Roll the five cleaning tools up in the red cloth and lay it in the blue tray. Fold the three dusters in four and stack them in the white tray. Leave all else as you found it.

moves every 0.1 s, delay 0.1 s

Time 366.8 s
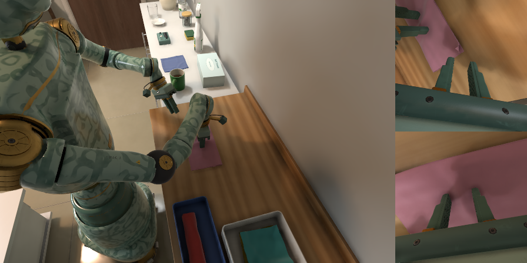C550 R499691398500600500521500402036e469631333 L472678432544582463438557553025e387644490

R500504499500500500493
hold
R499503499
hold
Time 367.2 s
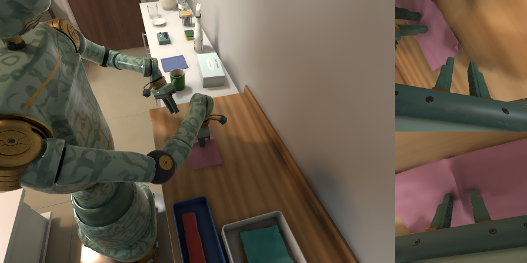C550 R499691398500600500521500402030e469632333 L472678432544582463438557553025e387644490

R499504499500500500494
hold
hold
R499503500
R499503499500500501493
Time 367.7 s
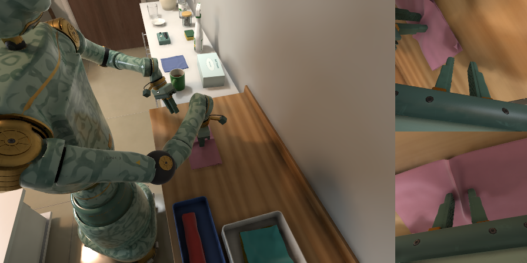C550 R499691398500600500521500402024e469632332 L472678432544582463438557553025e387644490

hold
hold
R500504499
R500504499500501500494
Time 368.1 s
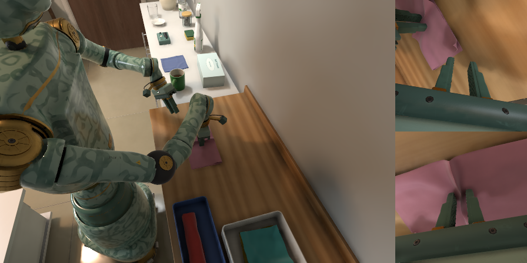C550 R499691398500600501521501402018e469632332 L472678432544582463438557553025e387644490

hold
R499503499
hold
R499504499500500500496
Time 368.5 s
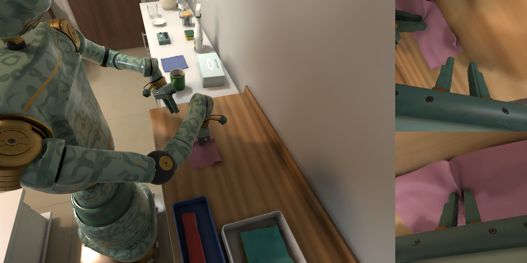C550 R499691398500600501520501402012e469632332 L472678432544582463438557553025e387644490

hold
R499503500
hold
R499504500500500501495
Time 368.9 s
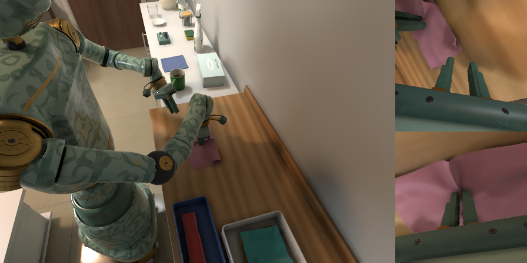C550 R499691398500600501520500402007e469632332 L472678432544582463438557553025e387644490

hold
R499503499
hold
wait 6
R500501500499500500500
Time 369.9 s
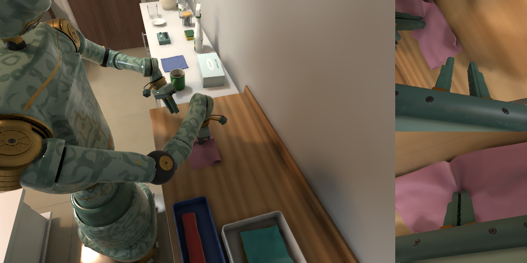C550 R499691398500600501520501402002e469632332 L472678432544582463438557553025e387644490

R500502499
R499500499
R499497499
R500492499
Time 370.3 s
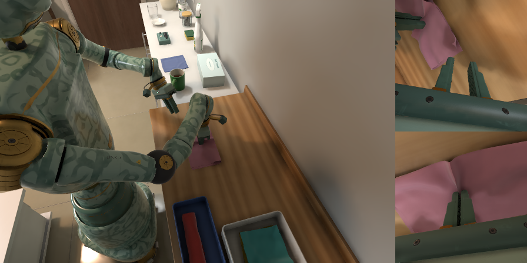C550 R499691398500600500520500402002e469631333 L472678432544582463438557553025e387644490

R500487500
R500484500
R500483500
R500489500
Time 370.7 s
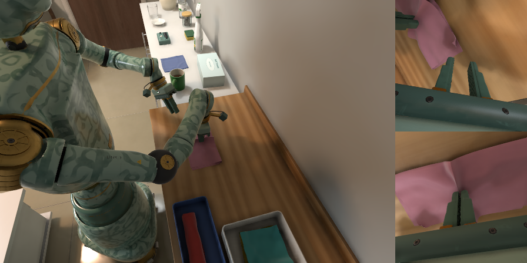C550 R499685398500600500520500402002e471630332 L472678432544582463438557553025e387644490

R499496500
hold
hold
R500503500
R500505500
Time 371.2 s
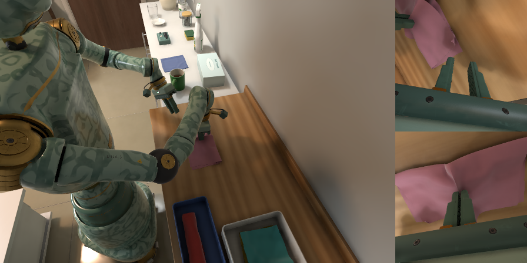C550 R499683398500600500520500402002e471628331 L472678432544582463438557553025e387644490

R499507500
R499508500
R500509500
R500509500
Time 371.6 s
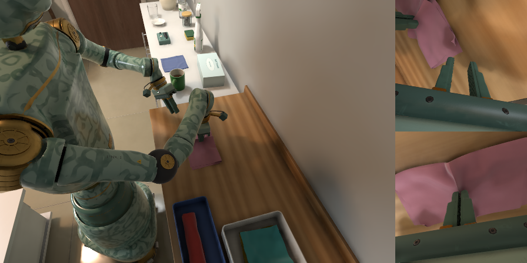C550 R499686398500600500521500402002e471630332 L472678432544582463438557553025e387644490

R500507500
R500506500
hold
hold
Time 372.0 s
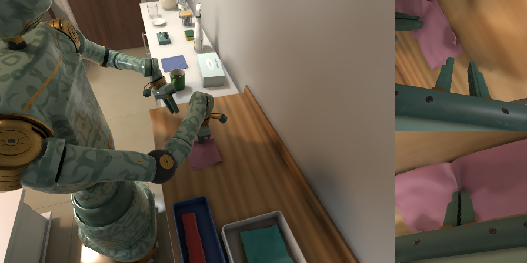C550 R499690398500600500520500402002e470631333 L472678432544582463438557553025e387644490

hold
R500500499
R500502499
R499503500500500500510
hold
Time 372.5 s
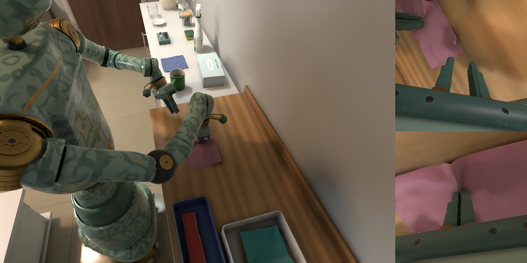C550 R500690398500600500520500402002e469631333 L472678432544582463438557553025e387644490

hold
R500499500
R500499499500500500508
hold
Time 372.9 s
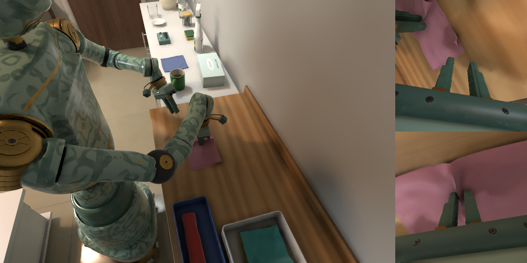C550 R499691398500600500520500402020e469631333 L472678432544582463438557553025e387644490

R500501500500500500510
R500502500
R499502500500500500510
hold
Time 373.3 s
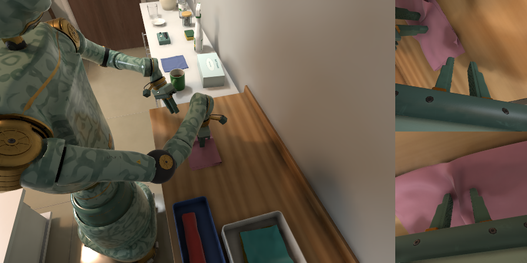C550 R499691398500600500521500402040e469631333 L472678432544582463438557553025e387644490

R499502500500500500510
hold
R500502499500500500511
hold
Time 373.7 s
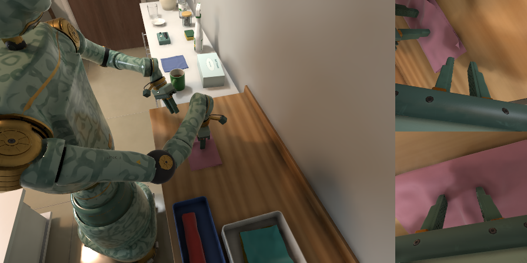C550 R499691398500600500521500402060e469631333 L472678432544582463438557553025e387644490

hold
R499501500
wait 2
R500501499500500500512
hold
R499501500
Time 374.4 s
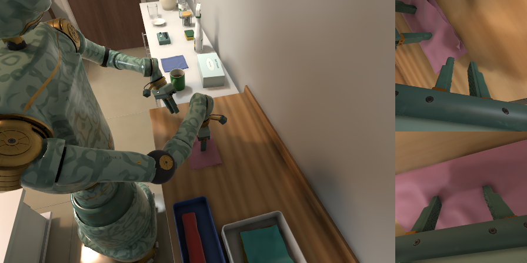C550 R500691398500600500521500402072e469632333 L472678432544582463438557553025e387644490

hold
R499501500500500500512
hold
R500501500500500500513
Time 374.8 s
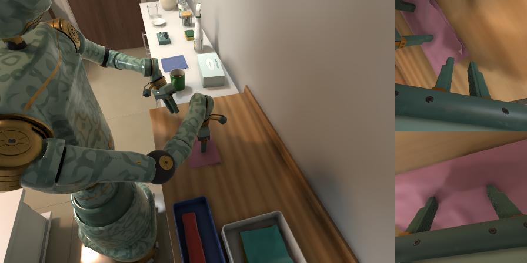C550 R499691398500600500521500402083e469632332 L472678432544582463438557553025e387644490

hold
R499501500500500500508
hold
hold
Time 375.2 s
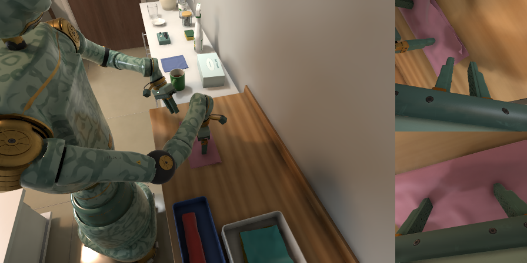C550 R499691398500600500521500402104e469632333 L472678432544582463438557553025e387644490

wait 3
R500497500
R499494500499500501490
R499494501499500501487
R499495503500500500479
R498497505
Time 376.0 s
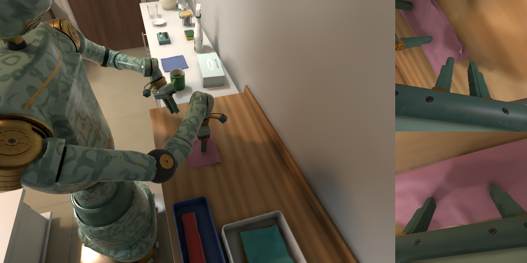C550 R499689398499600499521499402091e470631333 L472678432544582463438557553025e387644490

R498498506500500500497
R499499505
R499501503500500500497
R500504501
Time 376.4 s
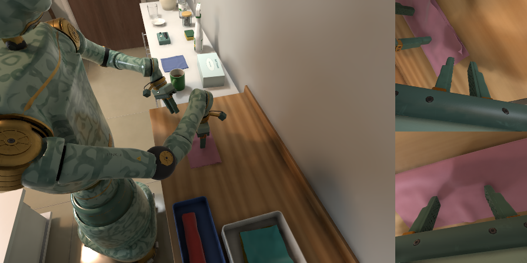C550 R499688401499600499521500402075e469630335 L472678432544582463438557553025e387644490

R500505500
hold
R499500500
hold
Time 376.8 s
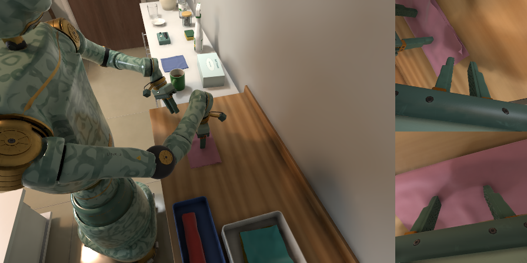C550 R499690401499600499521500402072e469631336 L472678432544582463438557553025e387644490

hold
R500500500
R500502500
R499505500
R499505500
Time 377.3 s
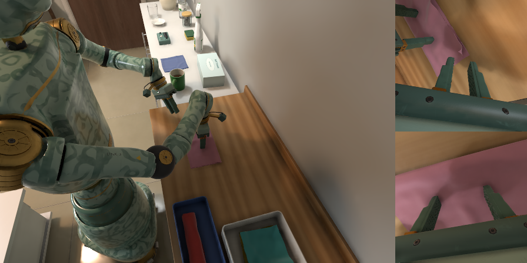C550 R499691401500600500521500402072e469631336 L472678432544582463438557553025e387644490

R499505499500500500495
hold
R500504499
hold
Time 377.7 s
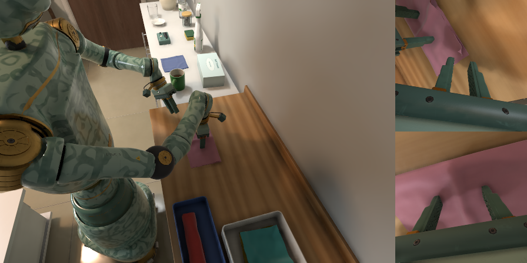C550 R499691401500600500521500402068e469631336 L472678432544582463438557553025e387644490

R499503499499500500493
hold
R499504499500500500494
hold
